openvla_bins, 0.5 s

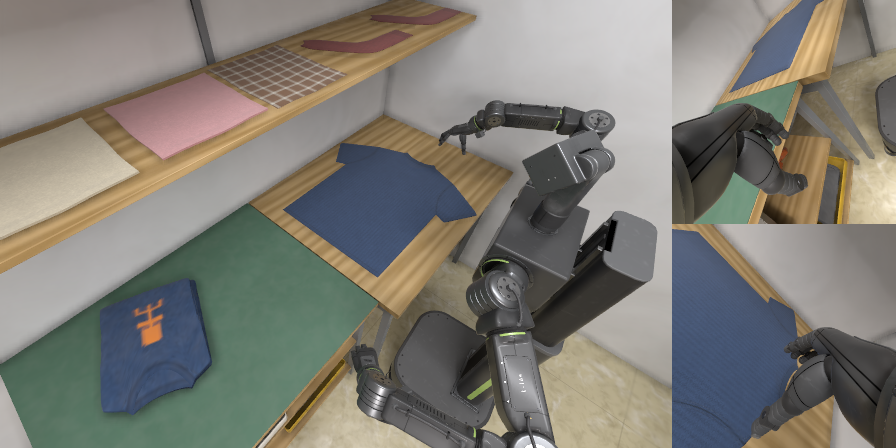R 461 -302 1272, -2 66 75, -80 -46 38, 81, tips 13 -10 103, 18 89 104, 3 90 105, -11 90 102, -24 88 86. L 87 390 874, -2 61 79, 7 79 -61, 48, tips 13 -9 105, 18 -70 105, 4 -70 105, -10 -70 102, -23 -71 92. Base. Camera 1766, 2 -66 -75

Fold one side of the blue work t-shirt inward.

135 151 140 128 125 124 255 128 130 129 128 126 129 128 126 128 128 126 128 128 126 129 95 92 157 126 113 111 151 128 128 128 128 128 128 128 128 128 128 128 128 128 128 128 128 128 128
